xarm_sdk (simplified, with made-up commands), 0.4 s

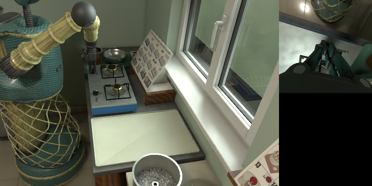R 346 197 122, 0 0 -100, -44 90 0, 11. Base. Camera 982 -1243 1006, -16 81 -57, 97 23 5
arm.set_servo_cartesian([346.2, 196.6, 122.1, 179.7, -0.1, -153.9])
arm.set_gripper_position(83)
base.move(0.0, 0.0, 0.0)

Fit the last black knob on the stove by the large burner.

arm.set_servo_cartesian([346.4, 196.9, 113.0, 179.7, -0.1, -153.9])
arm.set_gripper_position(1)
